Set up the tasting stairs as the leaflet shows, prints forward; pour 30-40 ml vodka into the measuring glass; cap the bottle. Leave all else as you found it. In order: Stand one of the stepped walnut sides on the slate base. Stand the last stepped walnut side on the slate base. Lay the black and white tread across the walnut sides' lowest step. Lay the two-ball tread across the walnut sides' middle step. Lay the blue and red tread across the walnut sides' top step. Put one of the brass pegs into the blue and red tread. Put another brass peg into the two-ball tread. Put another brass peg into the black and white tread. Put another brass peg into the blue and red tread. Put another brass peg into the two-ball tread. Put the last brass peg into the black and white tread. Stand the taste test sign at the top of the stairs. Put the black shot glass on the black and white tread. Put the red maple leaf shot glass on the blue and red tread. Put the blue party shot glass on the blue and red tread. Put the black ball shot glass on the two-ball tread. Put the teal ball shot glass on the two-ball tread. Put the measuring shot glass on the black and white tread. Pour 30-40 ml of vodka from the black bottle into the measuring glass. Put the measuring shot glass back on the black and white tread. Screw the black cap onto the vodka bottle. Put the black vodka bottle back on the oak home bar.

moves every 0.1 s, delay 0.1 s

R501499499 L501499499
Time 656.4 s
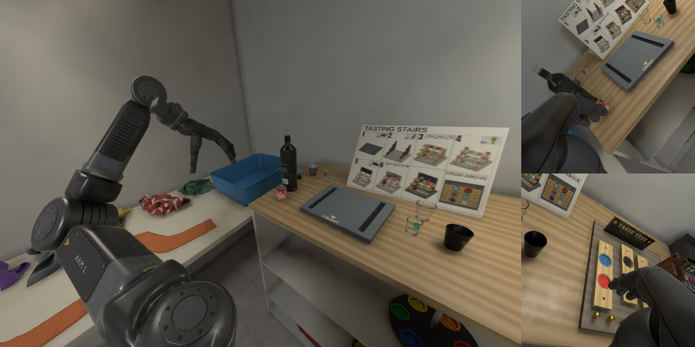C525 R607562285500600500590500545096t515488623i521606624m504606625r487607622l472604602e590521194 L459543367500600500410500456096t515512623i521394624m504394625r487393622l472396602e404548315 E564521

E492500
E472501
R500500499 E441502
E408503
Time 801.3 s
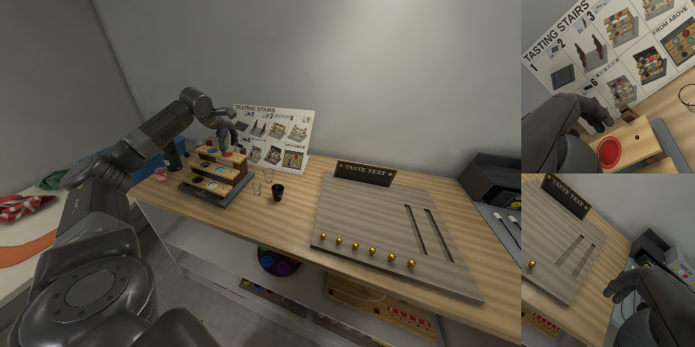C538 R618571259503600508536491593072t515503625i524590626m506590625r490540566l479539559e620550158 L467582400501600501465501406058t515490624i524417626m507417625r490460566l478461560e406561325 E537534

L539500463499492500500t500490500i500512500m500512500
L539500464499492500500t500491500i500506500m500505500
L539499463499492500500t500496500i500506500m500505500
L539499463499492500500t500497499i500504499m500503499l501500499
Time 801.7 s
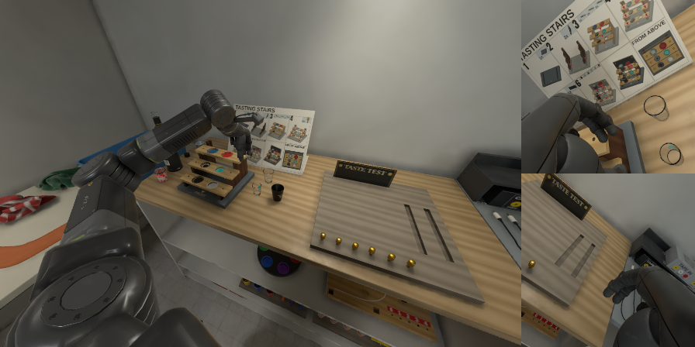C538 R618571259503600508536491593072t515503625i524590626m506590625r490540566l479539559e620550158 L483582385501600501477501403032t515478624i524430626m507431626r490460566l478461560e410562329 E537534

L539499463499492500500t500499500i500503500m500502500l501500500
L539500463500493500500t500498500i500502500m500502500e538502518
L538500464500493501500t500492499i499504499m500504499r500500498l500500499e540498517
L538502463499492501500t500499500i500500499m500501500r499500500l500499500e541492516
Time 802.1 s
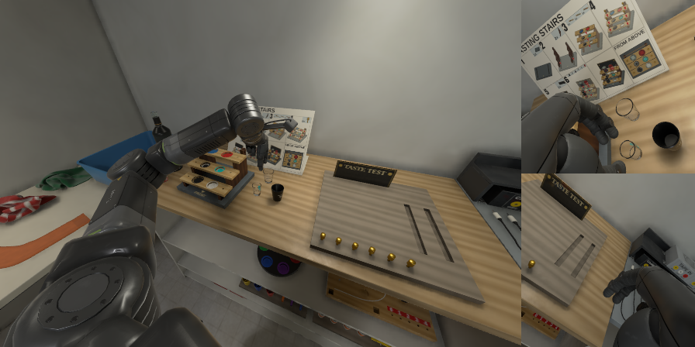C538 R618571259503600508536491593072t515503625i524590626m506590625r490540566l479539559e619550158 L499582369501600501488501401026t515475624i524434625m507433625r490460566l479461560e423564336 E537534

L538504463499492500500i500498500m500499500r500500501l500500501e541483513
L537510464499493500500t500503501r500500501l500500501e539480510
L536514465500494500500e541478507
L534520466500494500500e540480505
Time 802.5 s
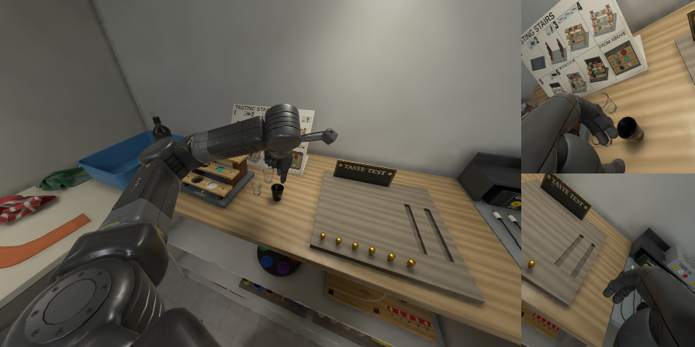C538 R618571259503600508536491593072t515503625i524590626m506590625r490540566l479539559e619550158 L515584354500600500499500400025t515473624i524433625m507434625r490460566l479461560e440558342 E537534

L533524467499495500500e542480502
L533527468499495500500e545479499
L532528469499495500500e546479496
L532527469500495499500e549479492
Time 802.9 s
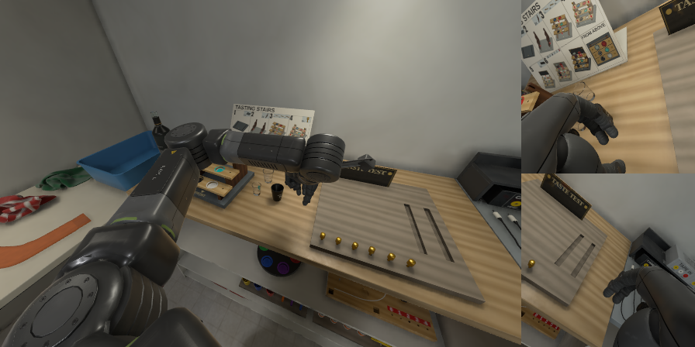C538 R618571259503600508536491593072t515503625i524590626m506590625r490540566l479539559e619550158 L530594340499600500507500400025t515474625i524433625m507433625r490460566l479461560e458549343 E537534

L530528470500495499500e549481489
L523528476500496500500e542486489
L515526484e530494491
L506517493499499499500e515500495
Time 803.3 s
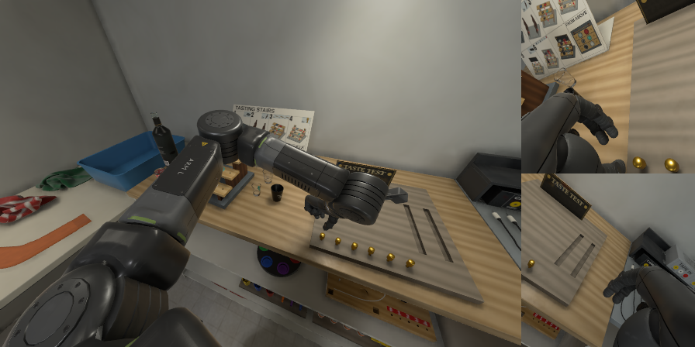C537 R618571259503600508536491593072t515503625i524590626m506590625r490540566l479539559e619550158 L542606329500600501514501401025t515474625i524433625m507433625r490460566l479461560e477542339 E537534

Le504502499
hold
L499499500500500500500
hold
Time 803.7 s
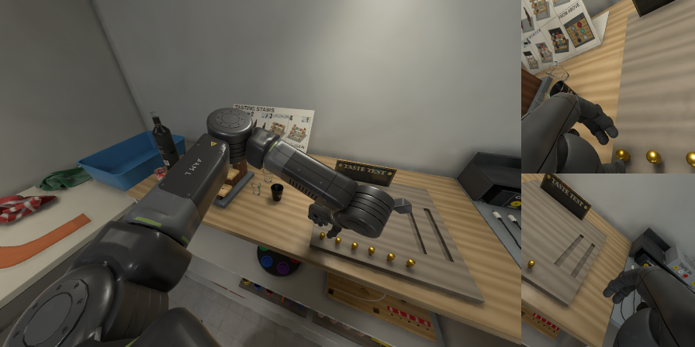C538 R618571259503600508536491593072t515503625i524590626m506590625r490540566l479539559e619550158 L544610327500600500515500401025t515474625i524433625m507433625r490460566l479461560e481542338 E537534

L499501499
L497508499
L495516500
L496517500
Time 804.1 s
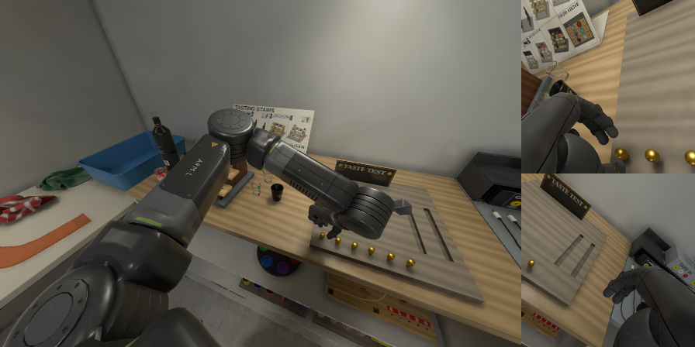C538 R618571259503600508536491593072t515503625i524590626m506590625r490540566l479539559e619550159 L544612327500600500515500401025t515474625i524433625m507433625r490460566l479461560e481543338 E537534

L497514500
L499507500
hold
hold
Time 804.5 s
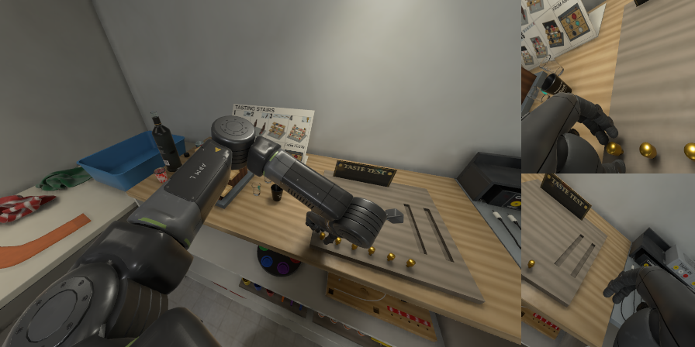C538 R618571259503600508536491593072t515503625i524590626m506590625r490540566l479539559e619550158 L543618327500600500515500401025t515474625i524433625m507433625r490460566l479461560e482546339 E537534

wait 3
L498499501
hold
L498499500
hold
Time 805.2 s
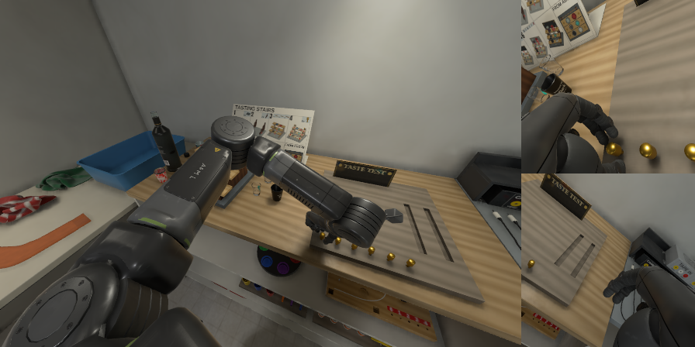C538 R618571259503600508536491593072t515503625i524590626m506590625r490540566l479539559e619550158 L543618327500600500515500401025t515474625i524433625m507433625r490460566l479461560e481546339 E537534

hold
Lt500496500i500502500m500503500
Lt500493500i500505500m500505500
hold
Lt500494500i500505500m500505500
Lt500495500i500505500m500505500
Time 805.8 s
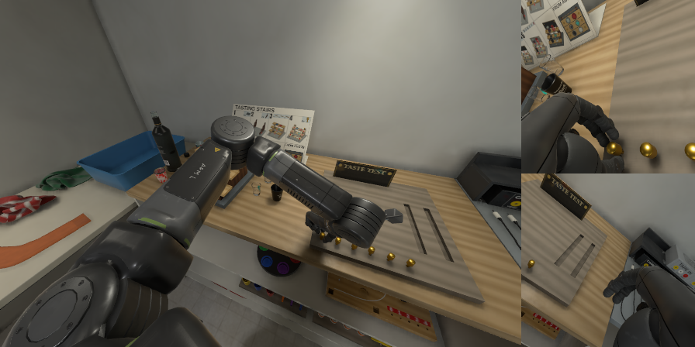C538 R618571259503600508536491593072t515503625i524590626m506590625r490540566l479539559e619550158 L543618327500600500515500401016t515468625i524437625m507437625r490460566l479461560e481546339 E537534

Lt500495500i500505500m500505500
Lt500495500i500505500m500505500
Lt500496498i500501499m500501499
Lt500491497i499503499m499503498r500500498l500500498
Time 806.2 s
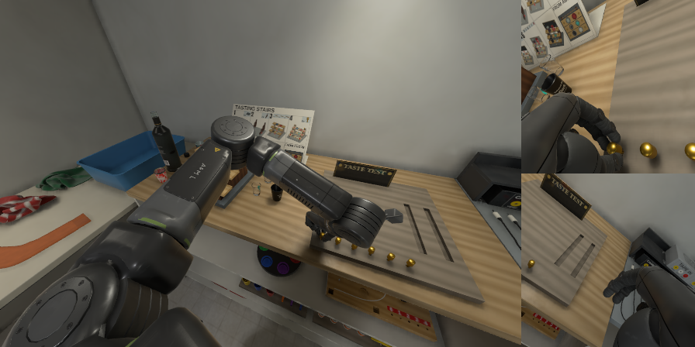C538 R618571259503600508536491593072t515503625i524590626m506590625r490540566l479539559e619550158 L543618327500600500515500401009t515465625i524441626m507442626r490460566l479461560e481546339 E537534

Lt501485495i499505498m499505497r500500497l501500497
L499498500t501485495i498507498m499507497
L499489500i498509497r500500497l501499497
L498480500m500507497r500500497
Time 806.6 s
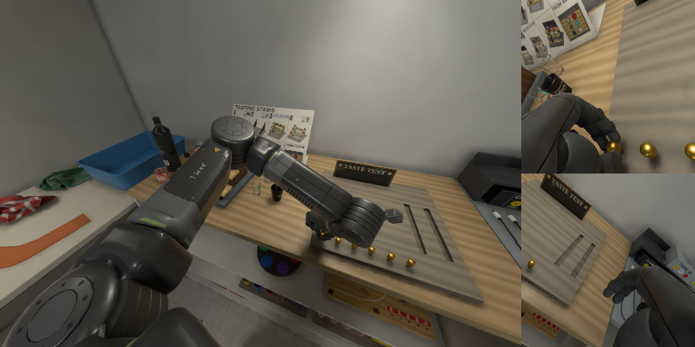C538 R618571259503600508536491593072t515503625i524590626m506590625r490540566l479539559e619550158 L543618327500600500515500401006t515462624i524440626m506442625r490460564l479461557e481546339 E537534

L496475502l501500498
L492475506500499500500r500500497l500500498
L480480518500497500500e475488504
L466487529500496500500r500499497l500500498e459491507
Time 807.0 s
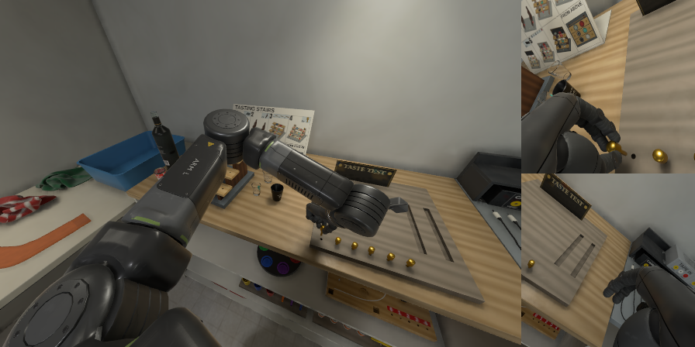C538 R618571259503600508536491593072t515503625i524590626m506590625r490540566l479539559e619550159 L542609328500600500515500401006t515462624i523441626m506443625r490460561l479460555e478542339 E537534

L458492536500495500500e451496507
L457493537500494500500r500499498l500499498e450500505
L457493537500494500500e449501502
L458492537500494500500e452500498
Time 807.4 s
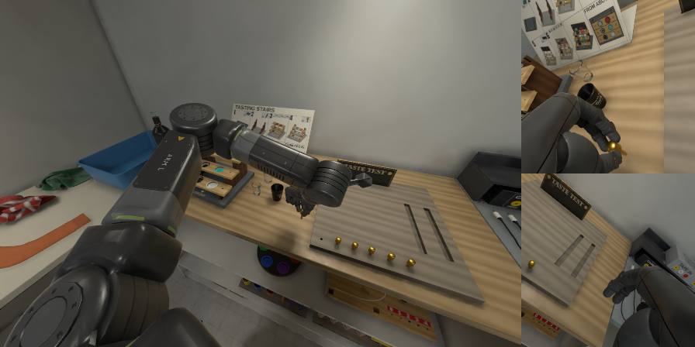C538 R618571259503600508536491593072t515503625i524590626m506590625r490540566l479539559e619550158 L526605341500600500522500402006t515462624i523441626m506443625r490459558l479460553e459539341 E537534

L458491536500493500500r499499499l500499499e454500495
L458488536500493500500
L459485536501492501500
L459482536501492501500r500499499
